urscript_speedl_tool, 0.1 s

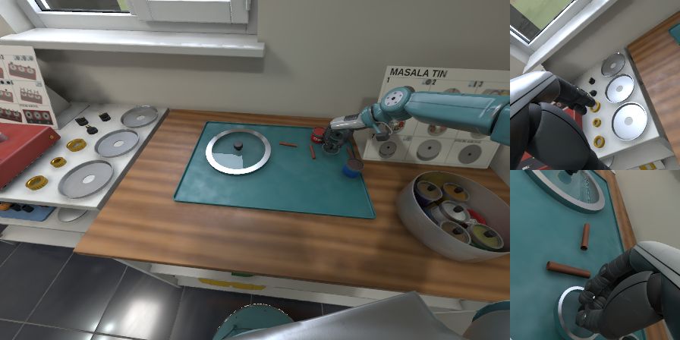R 278 453 489, -3 100 3, -83 -4 56, 6, tips 15 36 124, 24 57 125, 6 58 125. L -466 98 129, 0 100 0, 20 0 -98, 96, tips 15 12 123, 21 -106 124, 4 -106 125. Base. Head -11 50. Camera 496, 0 77 64, 100 0 0

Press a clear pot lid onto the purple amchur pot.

speedl(in_tool([0.024, -0.047, -0.122, 0.00, 0.00, 0.00]), a=5) # right
rq_move(255) # right
set_thumb([0.000, 0.000, 0.000]) # right
set_index([0.000, 0.000, 0.000]) # right
set_middle([0.000, 0.000, 0.000]) # right
speedl(in_tool([0.000, 0.000, 0.000, 0.00, 0.00, 0.00]), a=5) # left
rq_move(0) # left
set_thumb([0.000, 0.000, 0.000]) # left
set_index([0.000, 0.000, 0.000]) # left
set_middle([0.000, 0.000, 0.000]) # left
set_base([0.000, 0.000, 0.00])
set_head([0.00, 0.00])
